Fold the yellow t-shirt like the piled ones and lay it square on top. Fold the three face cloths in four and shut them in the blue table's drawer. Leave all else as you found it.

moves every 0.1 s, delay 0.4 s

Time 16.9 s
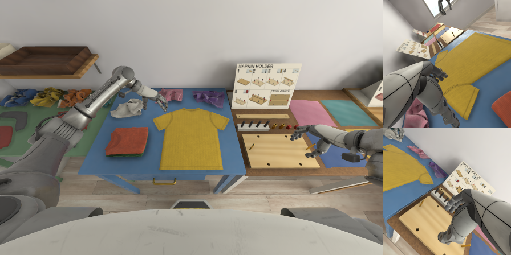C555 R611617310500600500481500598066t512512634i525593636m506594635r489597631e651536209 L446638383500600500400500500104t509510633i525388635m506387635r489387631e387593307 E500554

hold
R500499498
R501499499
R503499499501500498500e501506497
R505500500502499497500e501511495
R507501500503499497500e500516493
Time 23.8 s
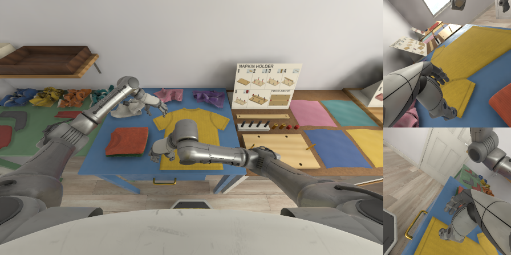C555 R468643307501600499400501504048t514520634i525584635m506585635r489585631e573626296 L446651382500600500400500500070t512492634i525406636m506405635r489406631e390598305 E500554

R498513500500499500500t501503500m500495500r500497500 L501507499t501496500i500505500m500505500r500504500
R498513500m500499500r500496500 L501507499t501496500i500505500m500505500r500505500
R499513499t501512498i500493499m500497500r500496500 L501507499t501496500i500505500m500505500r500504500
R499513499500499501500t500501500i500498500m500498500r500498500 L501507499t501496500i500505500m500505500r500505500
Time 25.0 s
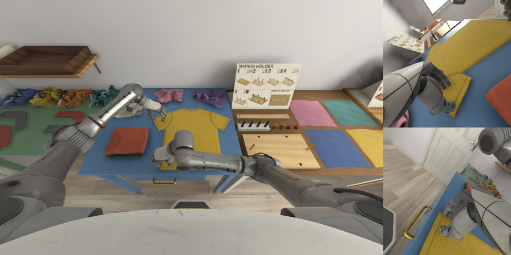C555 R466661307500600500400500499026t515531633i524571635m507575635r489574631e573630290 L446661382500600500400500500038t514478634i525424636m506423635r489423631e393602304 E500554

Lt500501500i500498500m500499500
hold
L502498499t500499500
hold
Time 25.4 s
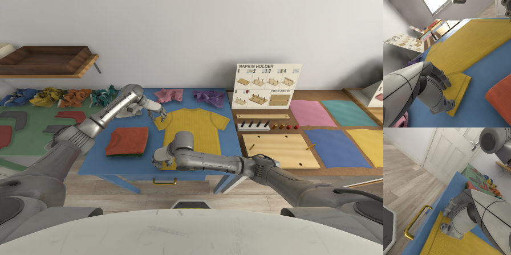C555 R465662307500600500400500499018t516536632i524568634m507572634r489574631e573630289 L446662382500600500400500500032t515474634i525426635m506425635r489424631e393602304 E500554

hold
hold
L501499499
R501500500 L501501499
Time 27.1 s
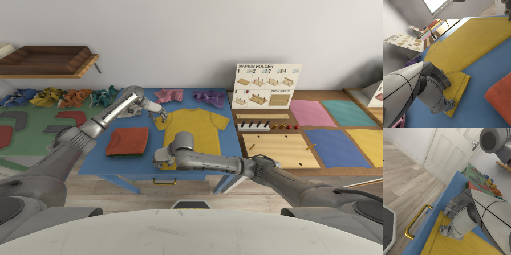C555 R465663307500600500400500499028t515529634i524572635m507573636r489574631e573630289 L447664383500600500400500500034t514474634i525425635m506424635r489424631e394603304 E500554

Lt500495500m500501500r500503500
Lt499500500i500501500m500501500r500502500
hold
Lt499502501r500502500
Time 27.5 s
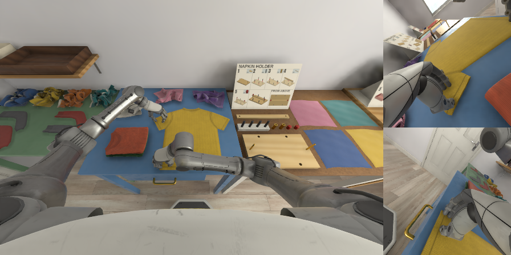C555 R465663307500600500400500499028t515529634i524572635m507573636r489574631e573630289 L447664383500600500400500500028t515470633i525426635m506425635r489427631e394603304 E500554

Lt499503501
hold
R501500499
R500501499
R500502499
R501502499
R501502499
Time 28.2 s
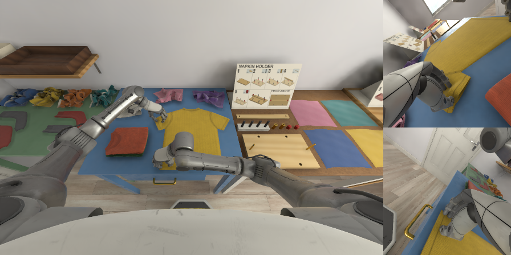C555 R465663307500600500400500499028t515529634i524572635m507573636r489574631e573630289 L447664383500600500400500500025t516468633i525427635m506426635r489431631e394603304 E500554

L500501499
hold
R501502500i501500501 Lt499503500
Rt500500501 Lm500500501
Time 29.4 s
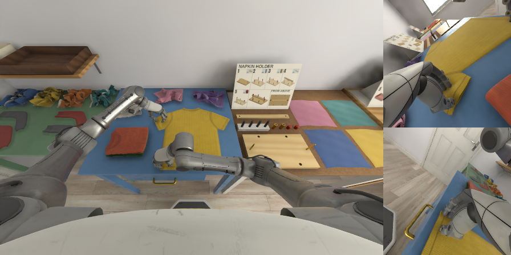C555 R465664307500600500400500499022t516532634i525569635m506571635r489570631e573631289 L447664383500600500400500500028t515471633i525428635m506427635r489430631e394603304 E500554

Rt501518492r500497500 L503500499t501479490i498514495m500508498r500503500
R504502499t501521490i498485495m500492498 L503500499t501480490i498516495m500506499r500504500
Rt501520491r500497500 L503500499t501480490i498517494m500505499r500504500
R504503499t502522489i498483493m500492497r500497500 L504501499t502479489i498519493m500506499r500504500
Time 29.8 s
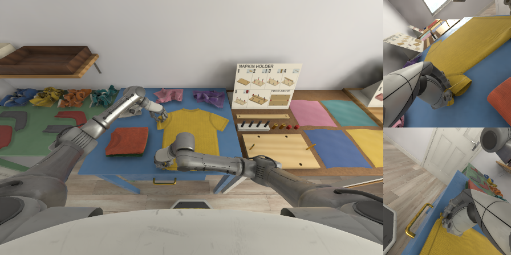C555 R466664307500600500400500499000t518547630i525562633m506565633r489565631e574631289 L448665383500600500400500500000t519451628i524437632m506434632r489432631e395604304 E500554

R504503499t502522490i498484494 L504502499t502478489r500504500
R504503499t502525487i497482492m499490496r499498500 L504502499t502477488i498520492m499507498
Rt502525487 L503501499t502476487i498521492m499507497r500503500
R503504499t503528485i497480491m499489496r500498500 L503502499t502476487m499508497
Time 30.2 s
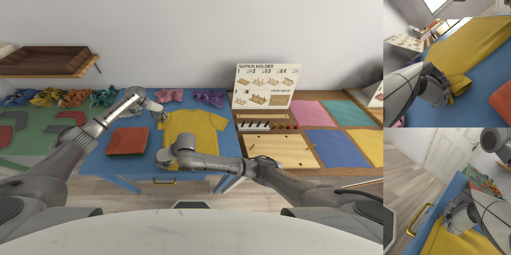C555 R467664308499600500400499499000t518547630i524561634m507563634r489561631e575631289 L449664383500600500400500500000t519449629i524436634m506439632r489436631e395604305 E500554

R503503500t503528484i498479491 Lt502476487r499502500
Rt503528484m500491496 Lt502476486i493520491m500508497r499502500
Rt503528484m500492497r500498500 Lt502475486i493520491
Rt503527485i491483493 Lt502475486i494522491r500502500
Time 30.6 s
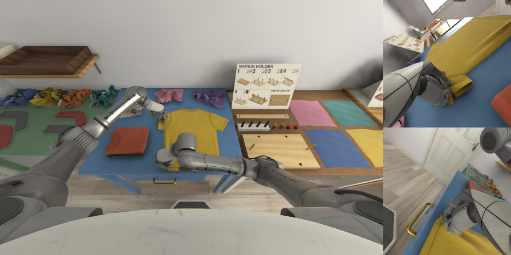C555 R468664307499600500400499499000t518548631i523561634m506561633r488559631e576631288 L450664383500600500400500500000t519448629i528438634m506441633r489440631e396604305 E500554

Rt503527485m500491496 L500502499t502475486i499523490
Rt503527485i493482492m500490496r500498500 Lt502475486m500508496
R501504499t502525486i498475488 Lt502475486i490518492m500509496r500502500
Rt502523487i502473488m500493497 Lt502475486
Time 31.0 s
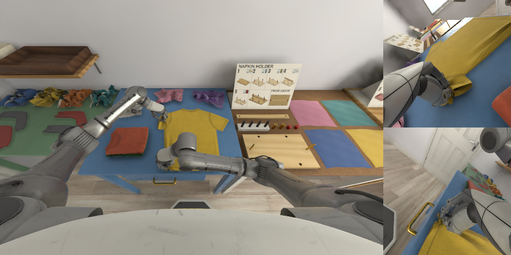C555 R468664308499600500400499499000t519551630i530557633m506559633r489557632e576630289 L450664383500600500400500500000t519448629i523437635m505442633r488442631e396604305 E500554

Rt502522487r500499500 Lt502475485i491520491
Rt502522487i496473488m500496498r500498500 Lt502475485i491522490m500510496
Rt502522487 Lt503475485i493524489r500501500
R502504499t502522487 Lt503475485i495527488
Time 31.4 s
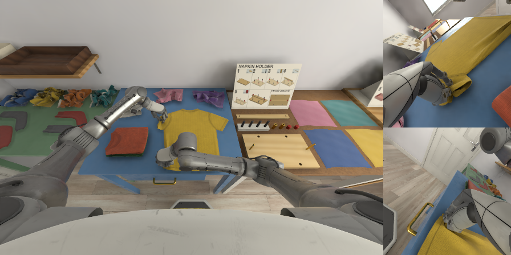C555 R468664308499600500400499499000t520557628i522564636m506553632r489555632e576630289 L450664383500600500400500500000t520446629i530440635m505442634r488444631e396604305 E500554

Rt502523486i495473487m499496498 Lt503474485m501510495
Rt502523486 Lt503474485
Rt502522486 Lt503474485
Rt502522486 Lt503474484r500501500
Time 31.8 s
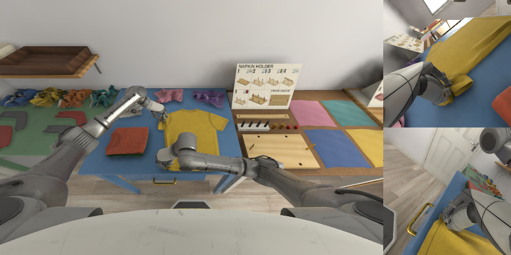C555 R468664308499600500400499499000t520557628i525562636m507551631r489553632e576630289 L450664383500600500400500500000t520446629i527437636m505442634r488445631e395604305 E500554

Rt502522486 Lt503474484
R502501498t502522487i494473488 L501498499500500502500t503474484
R503498498500500500500t502522487 L502491499t503474484
R503496499500500501500t502522486 L504485500500500503500t503474484
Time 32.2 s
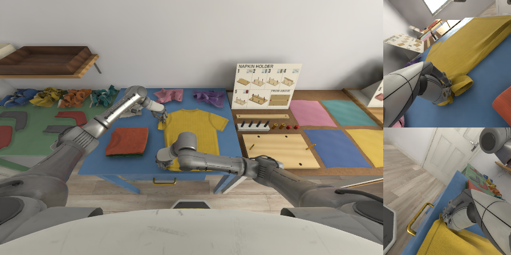C555 R468664308499600500400499499000t520557628i527562636m506551631r489553632e576630289 L450664383501600500400501500000t520446630i528437636m506442634r488446631e396604305 E500554

R504493499500500502500t502523486i495472487r500499500 L506482499500500503500t503474484
R504492498500500502500t502523486m500497499 L508482498500500503500t503474484m499511495
R504493498500500503500t502523486 L509483499500500504500t503474484
R504495499500500503500t502522486m500497499 L511484500500500504500t503474484
R505495500500500503500t502523486i493471487 L513485500500500504500t503474484
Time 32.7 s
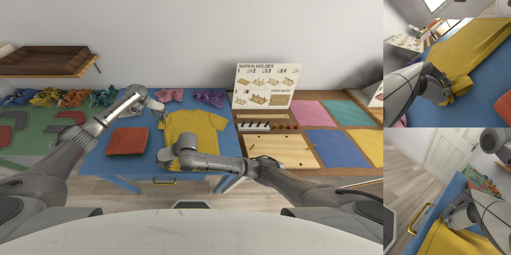C555 R469663307499600500400499499000t520558629i525563637m506550631r489553632e577630288 L451661383498600500400498499000t520445630i528437636m506442634r488446631e395602305 E500554

R506496499500500503500t502523486 L514487499500500504500t503474484
R506497499499500503500t502523486r500499500 L514487499500500504500t503474484
R506497499499500503500t502524485m500497498 L515488498500500503500t503474484
R506496499500500504500t502524485 L516490499500500503500t503474484
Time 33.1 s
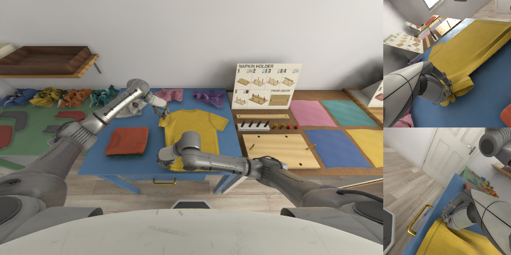C555 R470660307495600500400495499000t520558629i527563637m506549631r489552632e579630287 L454654383493600500400493500000t520446630i528437636m505443634r488446631e395600308 E500554

R507496499501500504500t502524485 L517491499500500504500t503474484
R507497499500500504500t502524485m500497499 L518492499500500505500t503474484
R507498499500500503500t502524485 L518493499501500505500t503474484
R507498499500500503500t502524485 L518493500501500505500t503474484
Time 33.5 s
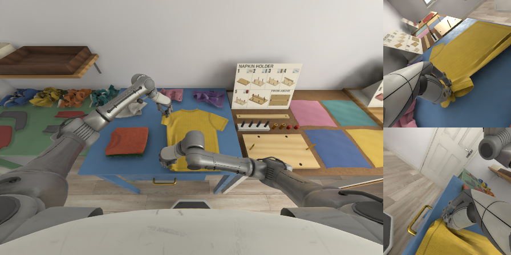C555 R472659307490600499400490499000t520558629i527562637m506549631r489552632e583630286 L460649383487599500401487500000t520445630i528437636m505443634r488446631e398598310 E500554

R507498499500500503500t502524485 L518495499500500505500t503474484
R508498499500500503500t502524485 L518495499500500504500t503474484
R508498499500500504500t502524485i492471486 L518496499500500504500t503474484
R505499499t502524485 L513497499500500503500t503474484
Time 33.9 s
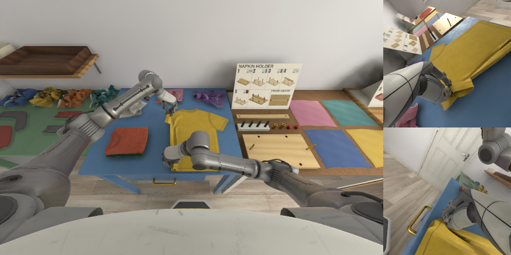C555 R474658307485599500401485499000t520558629i527562637m506548631r489551632e587630284 L466646383481598500402481500000t520445630i528437636m505443634r488446631e402596314 E500554

Rt502524485m500498499r500504500 L506498499t503474484
Rt502524485 Lt503474484
R500500499t502524485 Lt503474484
R500499499t504517489i494476490m499500500 Lt503474484
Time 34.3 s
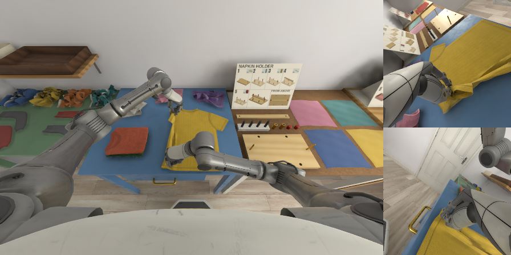C555 R477657307480598500402480499000t520558629i527562637m506547630r489551632e592629281 L474644383474597500403474500000t520445630i528437636m505443634r488446631e408595318 E500554

Rt502509494i495480493m499502502 Lt503474484
Rt500501498i498485496m500504503 Lt503474484
Rt499494501i501489498m501506504 Lt503474484
Rt498490502i499495499m501507503 Lt503474484
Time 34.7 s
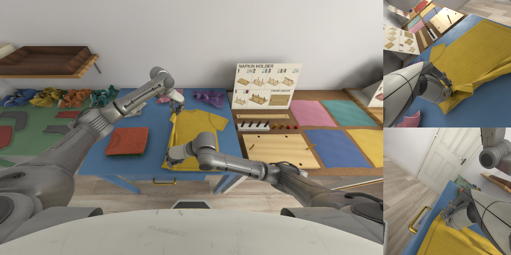C555 R477657307479598500402479499000t520558629i527562637m506547630r489555632e593629281 L475644383473596500404473500000t520445630i528437636m505443634r488446631e410595319 E500554

R499497499500500499500t498491502i499498500m501507503r500501500 L505499499500500501500t503474484
R498493500500500498500t498490502i500503500m500508502r500502500 L511500498500500503500t503474484
R497490501500500498500t498487502i501506501m500510502r500507500 L515501498500500504500t503474484
R498490501501500497500t498491502m500506501r500505500 L515501499500500504500t503474484
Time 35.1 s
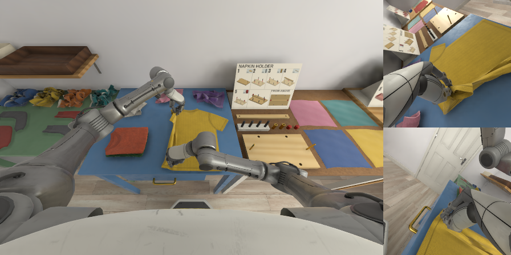C555 R477657307479598500402479499000t519553630i527560637m506549632r489555632e593629281 L475644383473596500404473500000t520445630i528437636m505443634r488446631e409595318 E500554

R497491500501500497500t499493501i500510501m500507501r500507500 L515502499501500503500t503474484
R497492500500500497500t500498501i500508501m500503500r500503500 L513503498501500503500t503474484
R496491500500500497500t499496501i500508500m500506500r500505500 L513503497500500503500t503474484
R496491501500500497500t500500501i500502498m500501500r500501500 L513503498500500504500t503474484
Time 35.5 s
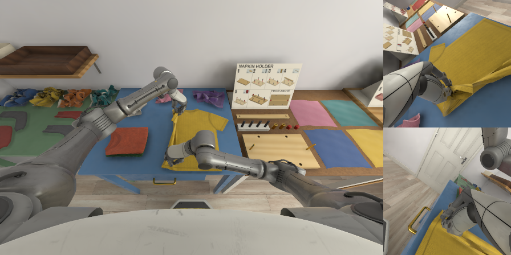C555 R477655308482598499402482499000t517542632i526558637m506557635r489558631e591629283 L479644382470595500405470500000t520445630i528437636m505443634r488446631e413594320 E500554

R496492501500500497500t500497500i500506499m500504500r500504500 L513503499501500504500t503474484
R496493501500501497500t500501500i500501498m500501500r500501500 L513504498501500503500t503474484
R496493501500500497500t499497500i500504499m500504500r500504500 L513505498500500503500t503474484
R496493501500500498500t500499501i499500499m500501500r500502500 L512505498500500503500t503474484
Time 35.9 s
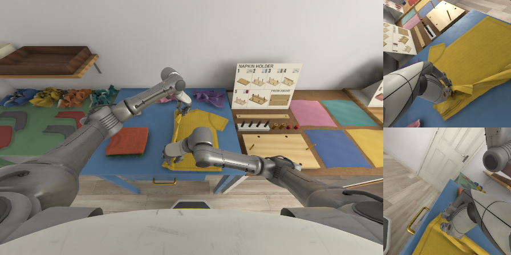C555 R475651308486599500401486499012t516535633i526564638m506564635r489564631e588627287 L484646382466594500406466500000t520445630i528437636m505443634r488446631e418594322 E500554

R496494501501500497500t499496501i499504500m500505500r500505500 L512505498500500503500t503474484
R495494501500500497500t500499501i500501500m500502500r500502500 L511506498500500504500t503474484
R495494501500500497500t499496500i500504500m500505500r500504500 L511507499501500504500t503474484
R495494501500500498500t500500499i500500499m500499500r500499500 L511508498500500503500t503474484
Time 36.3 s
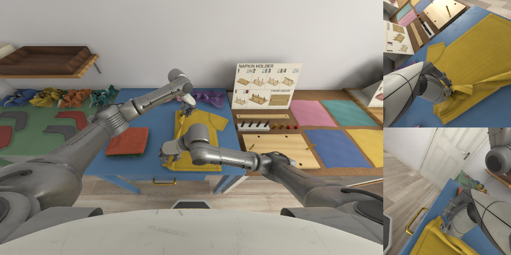C555 R474648309490600500400490500017t516534634i525567636m506567635r489567631e584626291 L489648382461592500408461500000t520445630i528437636m505443634r488446631e425594323 E500554

R495495501500500497500t500497500i500503500m500503500r500503500 L510508498500500503500t503474485
R494495502500500497500t500499500i500501500m501500500r500501500 L510508498500500503500t503474485
R494495502500500497500t499496500i500504500m500504500r500504500 L510509498501500503500t503474485
R494496502500500497500t499493500i500507500m500506500r500506500 L510510498501501503500t503474484i492527488
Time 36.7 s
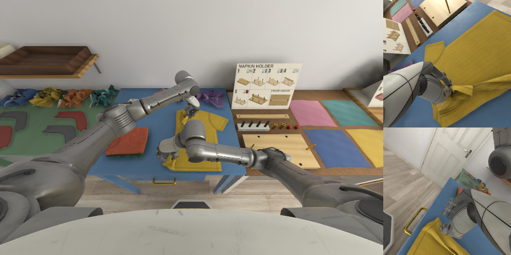C555 R472646310494600500400494500023t515531635i525570636m506571635r489571632e581624295 L494651382456590500410456499000t520445630i528437636m505443634r488446631e431594324 E500554

R496497501t498491500i500510500m500510500r500509500 L506506499t503474484
Rt499491500i500509500m500509500r500509500 L502502499500500501500t503474484m501511495
Lt503474484i493528487r500501500
L500499498t503474483
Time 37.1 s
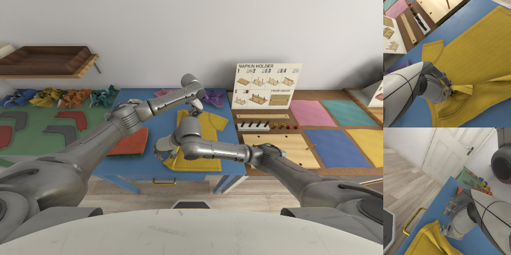C555 R470644311499600500400499500028t515529634i525573635m507573635r489573632e577622299 L498655381452588500412452500000t520445630i529437637m505443634r488446631e437594325 E500554

Lt503474484i493528487m500511494
Lt503474484
R499499499 L499499499t503474484
L498500499t503474484
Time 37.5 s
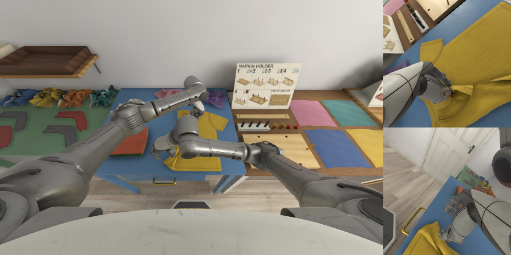C555 R469644311500600500400500500048t513519634i525583635m507583635r489583632e575622300 L500657381450587500413450500000t520445630i527436637m506443635r488447631e440594325 E500554

R499500499 Lt503474484
R499500499 Lt503474484
Lt503474484
Lt503474484
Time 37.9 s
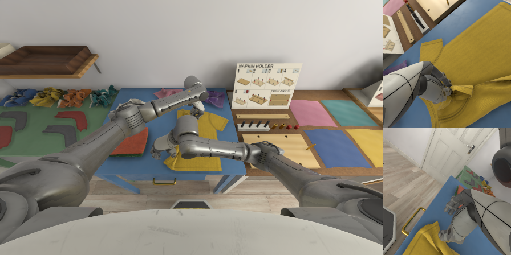C555 R469644311500600500400500500050t513518634i525584635m507584635r489584632e575622300 L500657381450587500413450500000t520445630i527436637m506443635r488447631e440594325 E500554

Lt503474484
Rt500499500i500502501m500499499 Lt503474484
Rt499493501i498509502m499486493r500493498 Lt503474484
Rt497483501i495519501m499469474r499471483 Lt503474484
Rt496476499i494520499m500469459r500461462 Lt503474484
Rt497479498i494518497m498480458r500469447 Lt503474484
Ri495512497m501492471r502487458 Lt503474484
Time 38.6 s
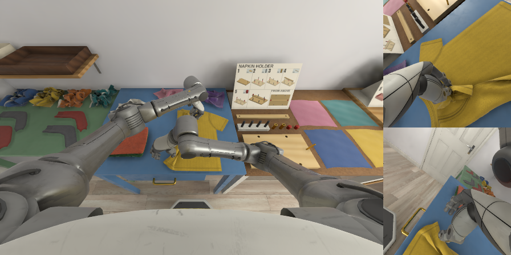C555 R469644311500600500400500500050t513518634i525584635m507583635r489584632e575622300 L499657381450587500413450500000t520445630i527436637m506443635r488447631e440594324 E500554

Ri497506499m501497490 Lt503474484
Rm501499494r501501493 Lt503474484
Lt503474484
R500500499501501500500t501502501i500498501 Lt503474484
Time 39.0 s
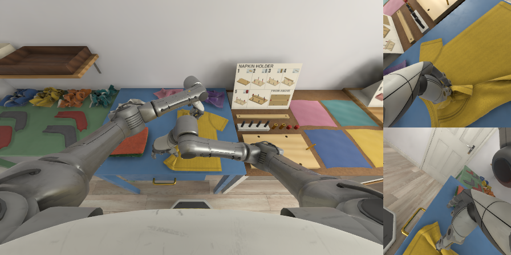C555 R469644311500600500400500500067t509495634i519606636m505549595r488545594e575622300 L499657381450587500413450500000t520445630i527436637m506443635r488447631e440594324 E500554

R500500499501506500500 Lt503474484
R500501499500512500500t501503500i500499500 Lt503474484
R500501499500515500500t500503501i500496501 Lt503474484
R500501500500515500500t500513503i500486503m500500498r500500498 Lt503474484
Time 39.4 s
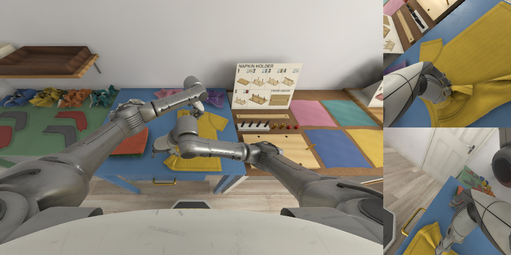C555 R469644311500600500400500500073t509490633i516611635m507547581r490543572e575622300 L499657381450587500413450500000t520445630i527436637m506443635r488447631e440594324 E500554

R499502500501515500500t500501500i500496500m501500500r499500500 Lt503474484
R499502499501515500500t500500499i500498499m500500501 L500499499t503474484
R499502499501515500500t500497498i500502498m500500501r500500501 Lt503474484
R500502499500514500500t500501499i499499499 Lt503474484
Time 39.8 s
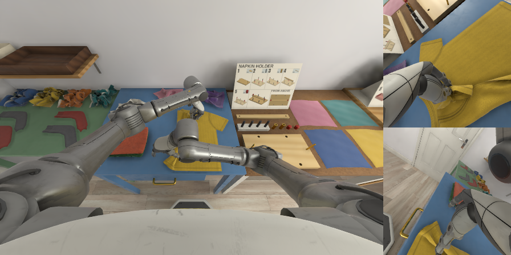C555 R469644311500600500401500514069t509492633i517609635m507547580r490544572e574625296 L499657381450587500413450500000t520445630i527436637m506443635r488447631e440594324 E500554

R500502499500514500500t501504500i500497500 Lt503474484
R500502500501515499500t501505500i500496500 Lt503474484
R499502499501515499500t501505500i500496500 Lt503474484
R499503499501515500500t501504500i500496500 Lt503474484
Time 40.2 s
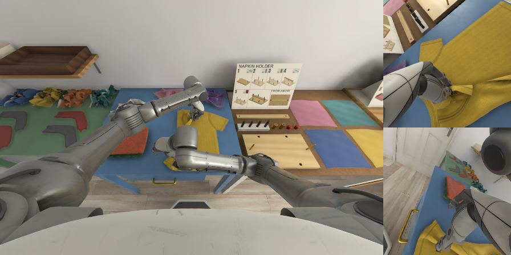C555 R468645312500600500407500536062t510496634i517602635m507547580r489544571e571630289 L499657381450587500413450500000t520445630i527436637m506443635r488447631e440594325 E500554

R500503499500515500500t501504500i500496500 Lt503474484
R500502500500515500500t501505500i500496500 Lt503474484
R500502499500515500500i500496500 Lt503474484
R500503499501515499500t501505500i500496500 Lt503474484
